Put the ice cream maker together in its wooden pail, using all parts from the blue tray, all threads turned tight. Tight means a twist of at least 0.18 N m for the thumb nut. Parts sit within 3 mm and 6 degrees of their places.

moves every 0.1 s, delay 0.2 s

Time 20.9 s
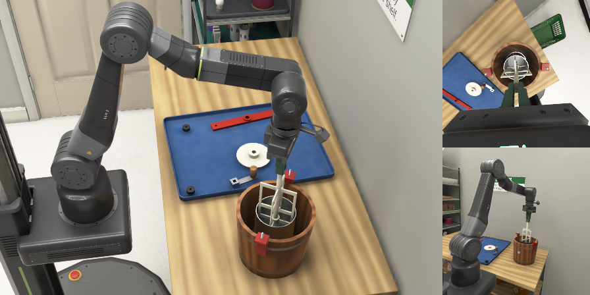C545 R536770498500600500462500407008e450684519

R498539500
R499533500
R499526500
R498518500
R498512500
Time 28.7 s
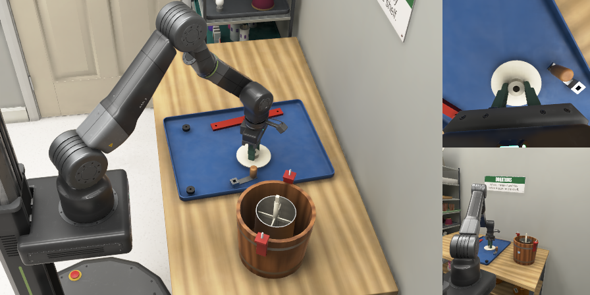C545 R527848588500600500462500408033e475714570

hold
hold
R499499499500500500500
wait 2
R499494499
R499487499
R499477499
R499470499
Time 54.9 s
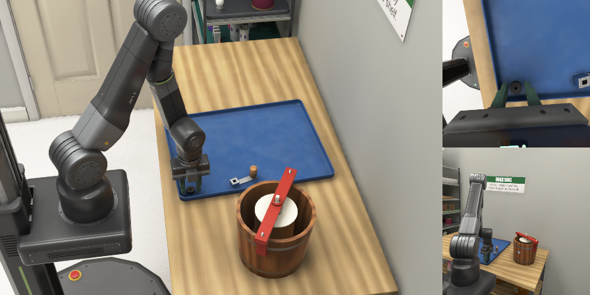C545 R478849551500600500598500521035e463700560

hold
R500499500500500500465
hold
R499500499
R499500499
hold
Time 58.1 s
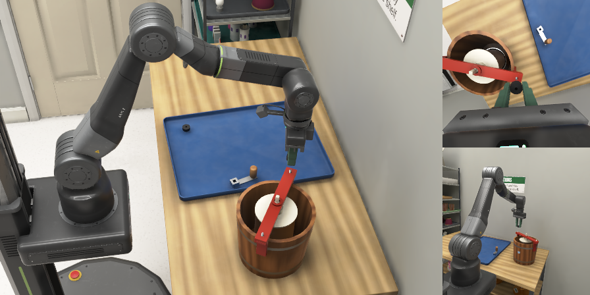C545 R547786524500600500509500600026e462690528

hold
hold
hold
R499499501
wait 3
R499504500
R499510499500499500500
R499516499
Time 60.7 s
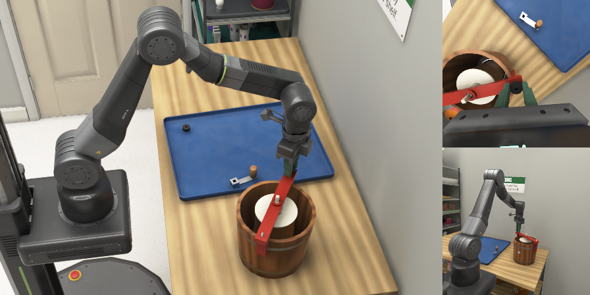C545 R547797524500600500560500580026e466693529

R499502500500544500500
R499502500500530500500
R499502500500523500500
R499502500500521500500
R499502500500520500500
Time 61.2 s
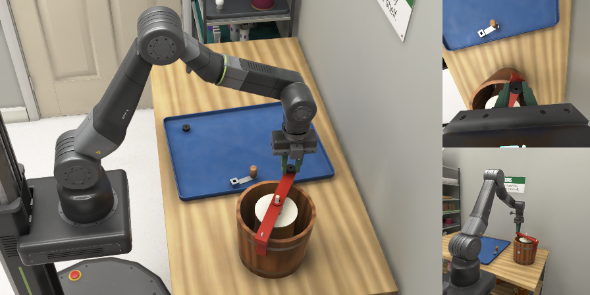C545 R547797524500600500600500504026e466693529

R499502500500523500500
R499502500500537500500
R499502500500549500500
R499502500500543500500
R499502500501530500500
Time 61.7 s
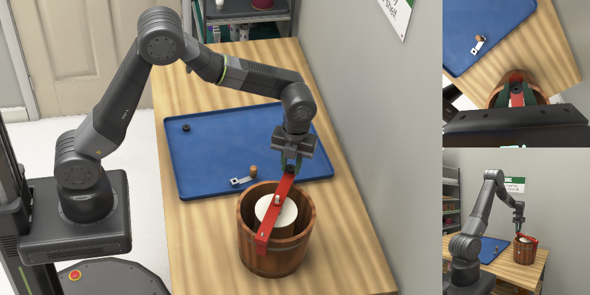C545 R547797524500600500590500457026e466693529

R499502500500522500500
R499502500500520500500
R499502500500520500500
R499502500500524500500
R499502500500538500500
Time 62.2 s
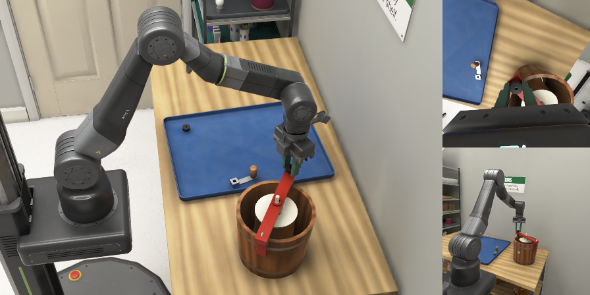C545 R547797524500600500553500415026e466693529

R499502500500552500500
R499502500500559500500
R499502500500561500500
R499502500500561500500
R499502500500558500500
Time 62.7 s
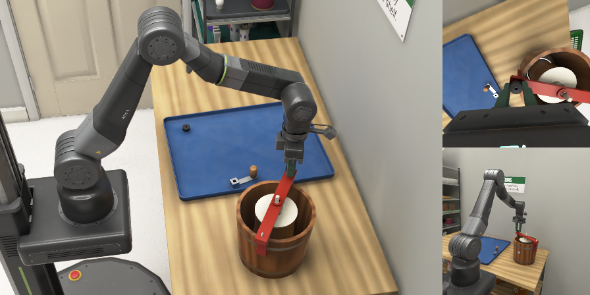C545 R547797524500600500480500402026e466693529

R499502500500545500500
R499502500500530500500
R499502500500522500500
R499502499500521500500
R499502499500521500500
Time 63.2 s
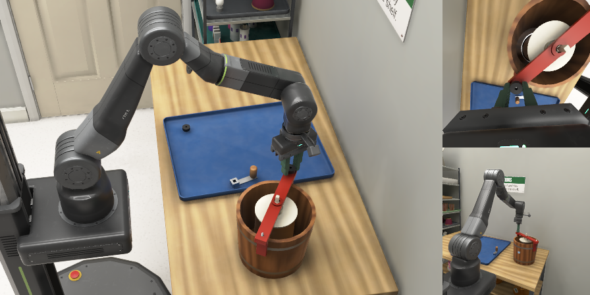C545 R547797524500600500410500457026e466693529

R499502500500523500500
R499502500500537500500
R499502500500552500500
R499502500500559500500
R499502499500558500500
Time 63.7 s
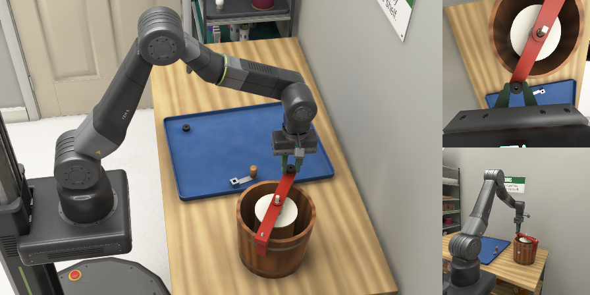C545 R547797524500600500401500510026e466693529

R499502499500545500500
R499502500500530500500
R499502500500522500500
R499502500500521500500
R499502500500521500500
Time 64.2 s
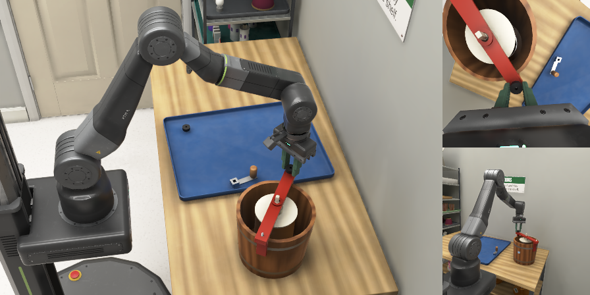C545 R547797524500600500439500579026e466693529

R499502500500519500510
R499502500500512500500
hold
hold
hold
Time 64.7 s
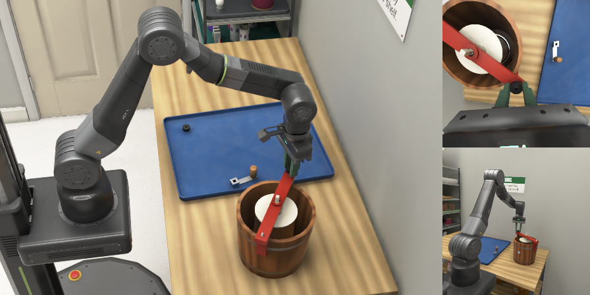C545 R547797524500600500464500593027e466693529

hold
hold
R499499499500475500500
R499499499500450500500
R499499500500441500500
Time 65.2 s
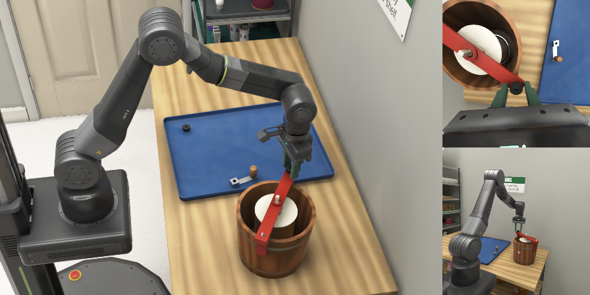C545 R547798524500600500464500593036e466693529

R499499500500440500500
R499499500500439500500
R499499500500439500500
R499499500500440500500
R499499500500440500500
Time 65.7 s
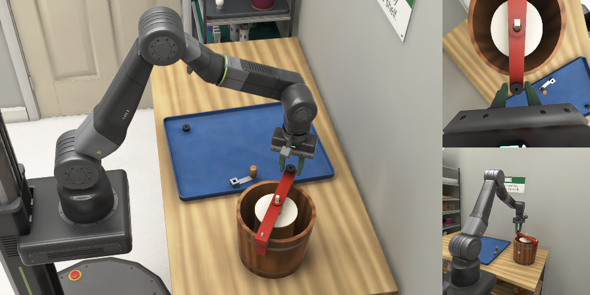C545 R547797524500600500400500506036e466693529

R499499500500439500500
R499499500500439500500
R499499500500440500500
R499499500500440500500
R499499500500439500500
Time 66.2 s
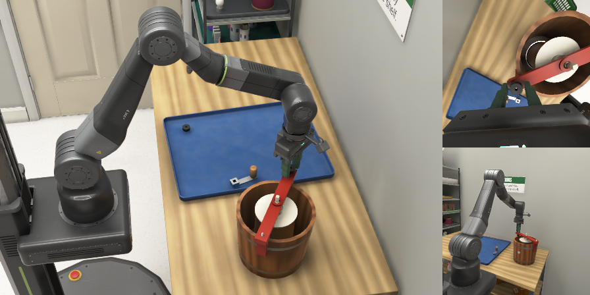C545 R547797524500600500451500413036e466693529

R499499500500439500500
R499499500500440500500
R499499500500440500500
R499499500500439500500
R499499500500439500500
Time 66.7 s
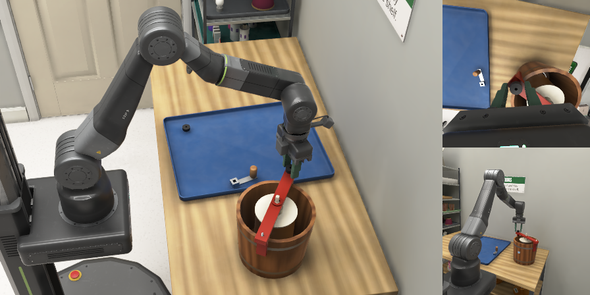C545 R547797524500600500558500418036e466693529

R499499500500440500500
R499499500500440500500
R499499500500439500500
R499499500500439500500
R499499500500440500500
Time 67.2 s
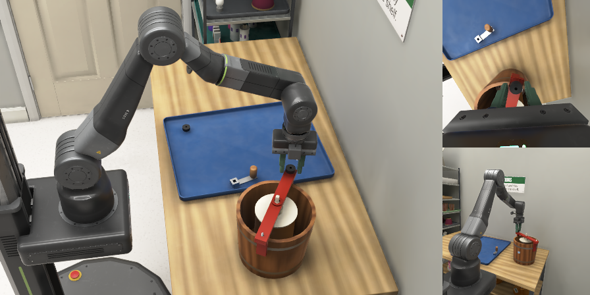C545 R547797524500600500599500517036e466693529

R499499500500440500500
R499499500500439499500
R499499500500443499464
R498498500500465500500
R499499500500487500500
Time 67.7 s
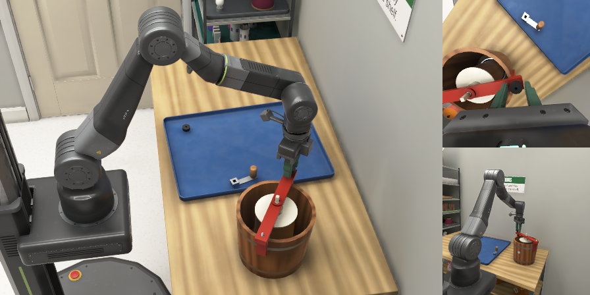C545 R547797524500600500528500596036e466693529

hold
hold
hold
R499499500500525500500
R499500500500550500500
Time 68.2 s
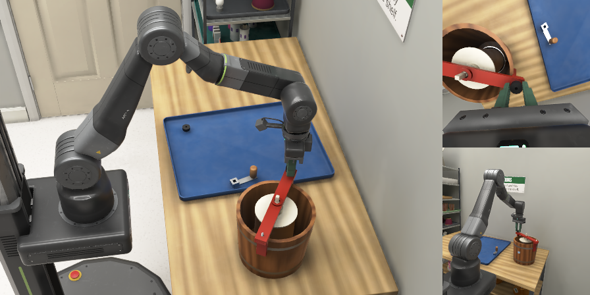C545 R547797524500600500507500600026e466693529

R499500500500560500500
R499500500500561500500
R499500500500561500500
R499500500500560500500
R499500500500560500500
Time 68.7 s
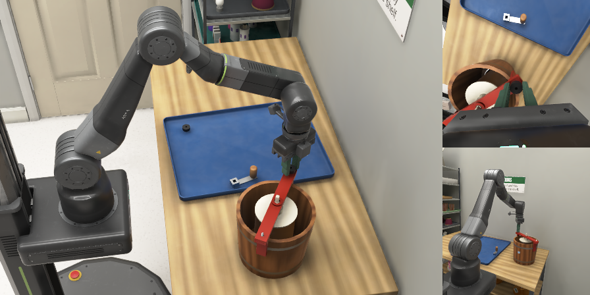C545 R547797524500600500584500555026e466693529

R499500500500561500500
R499500500500561500500
R499500500500560500500
R499500500500560500500
R499500500500561500500
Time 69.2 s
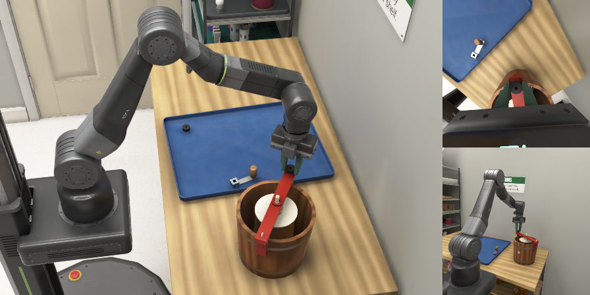C545 R547797524500600500586500448026e466693529

R499500500500561500500
R499500500500561500500
R499500500500561500500
R499500500500560500500
R499500500500560500500
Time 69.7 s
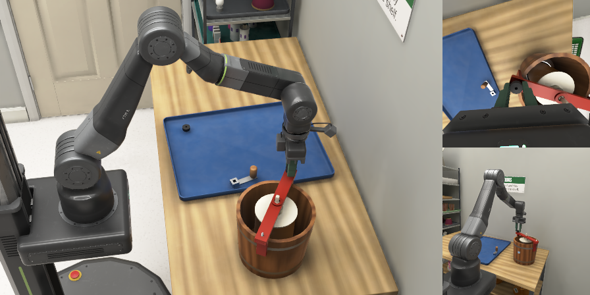C545 R547797524500600500490500401026e466693529

R499500500500561500500
R499500500500561500500
R499500500500560500500
R499500500500560500500
R499500500500561500500
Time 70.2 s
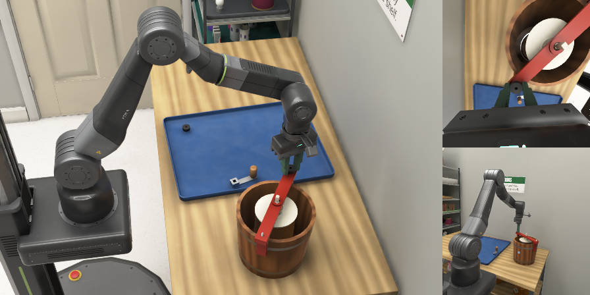C545 R547797524500600500406500466026e466693529

R499500500500561500500
R499500500500561500500
R499500500500560500500
R499500500500556500510
R499500500500536500500
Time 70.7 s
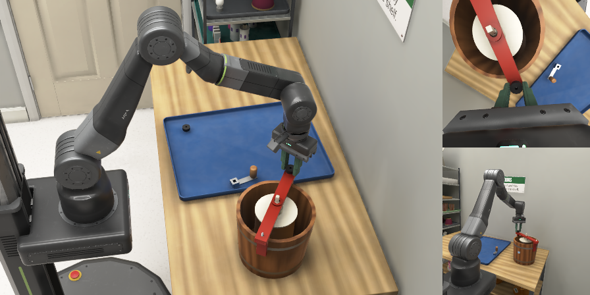C545 R547797524500600500437500577026e466693529

hold
R499500500500502500500
hold
hold
hold
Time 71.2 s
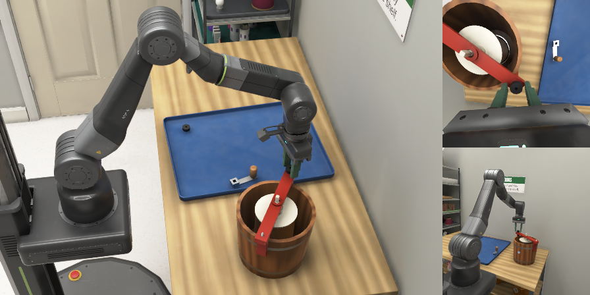C545 R547797524500600500465500594036e466693529

hold
R499499500500475500500
R499499500500450500500
R499499500500440500500
R499499500500440500500
R499499500500440500500
R499499500500439500500
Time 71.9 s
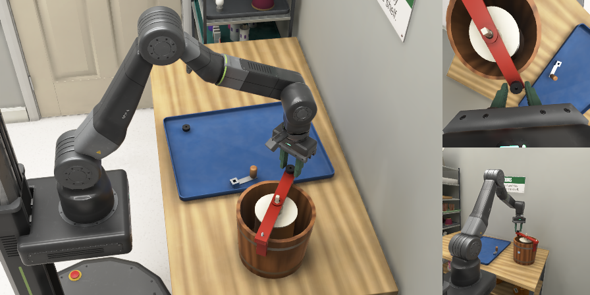C545 R547797524500600500413500549036e466693529

R499499500500439500500
R499499499500440500500
R499499499500440500500
R499499500500439500500
R499499500500439500500
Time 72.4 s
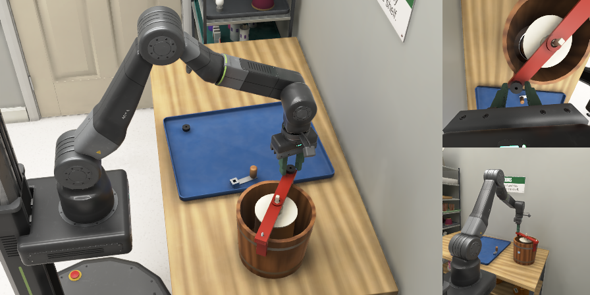C545 R547797524500600500418500443036e466693529

R499500500500440500500
R499500500500440500500
R499499500500439500500
R499499500500439500500
R499499500500440500500
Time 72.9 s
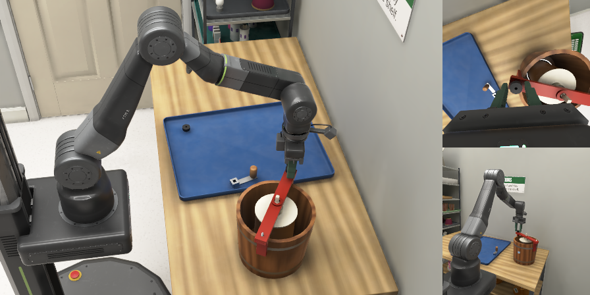C545 R547797524500600500516500401036e466693529

R499499500500440500500
R499499500500439500500
R499499500500439500500
R499499500500440499500
R499499500500440499500
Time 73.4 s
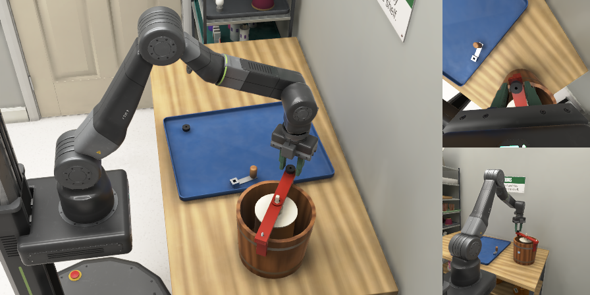C545 R547797524500600500596501473036e466693529

R499499500500439500500
R499499500500439500500
R499500500500440500500
R499499500500440499500
R499499500500443500464
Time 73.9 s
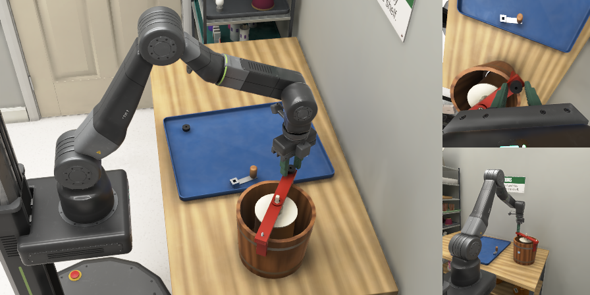C545 R547797524500600500566500575036e466693529

R499499500500464500500
R499500500500487500500
hold
hold
hold
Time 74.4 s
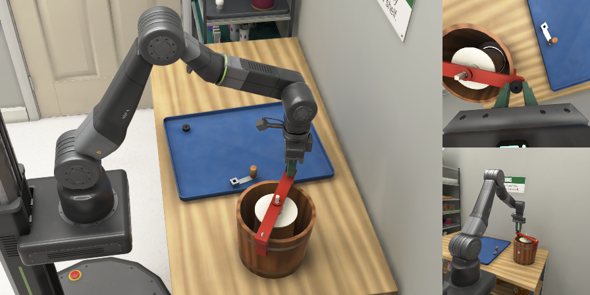C545 R547797524500600500507500600026e466693529

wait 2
R499499500500525500500
R499499500500550500500
R499499500500560500500
R499499500500558500500
R499499500500544500500
R499499500500529500500
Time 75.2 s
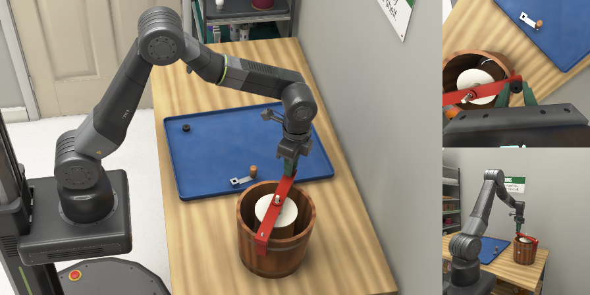C545 R547797524500600500569500572026e466693529

R499499500500521500500
R499499500500520500500
R499499500500520500500
R499499500500523500500
R499499500500536500500
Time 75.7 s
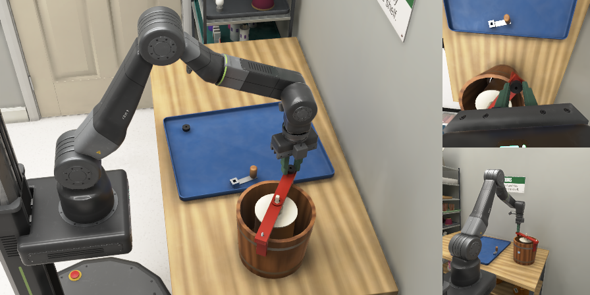C545 R547797524500600500595500532026e466693529

R499499500500548500500
R499499500500542500500
R499499500500529500500
R499499500500522500500
R499499500500520500500
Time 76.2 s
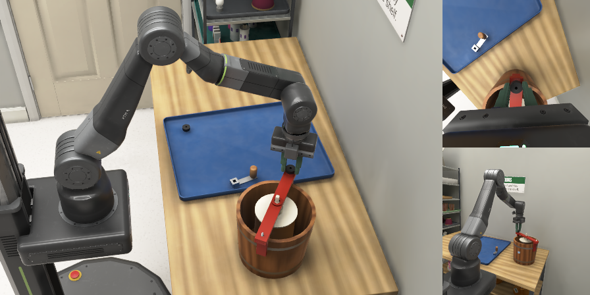C545 R547797524500600500595500468026e466693529

R499499500500520500500
R499499500500523500500
R499499500500536500500
R499499500500551500500
R500500500500559500500
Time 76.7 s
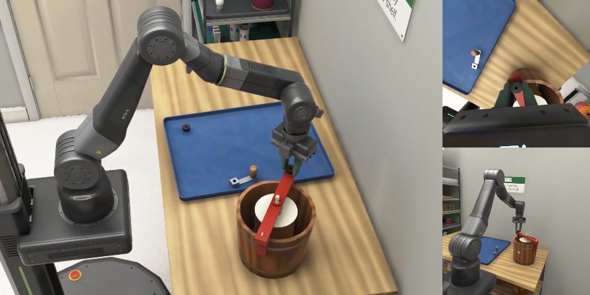C545 R547797524500600500574500433026e466693529

R500500500500560500500
R500500500500560500500
R500500500500561500500
R499500500500561500500
R499500500500561500500
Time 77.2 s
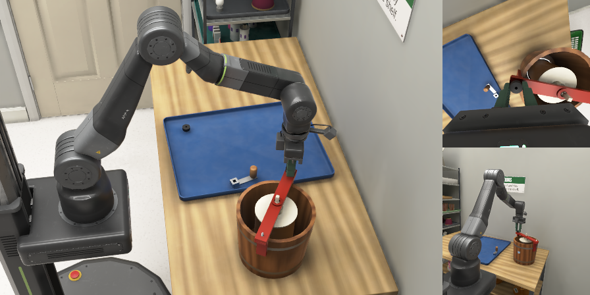C545 R547797524500600500469500405026e466693529

R499500499500560500500
R499500499500560500500
R499500499500561500500
R499500499500561500500
R499500499500561500500
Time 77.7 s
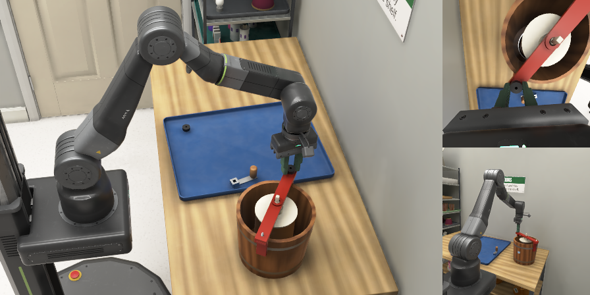C545 R547797524500600500401500487026e466693529

R499500499500560500500
R499500499500560500500
R499500499500557500510
R499500500500536500500
R499500500500513500500
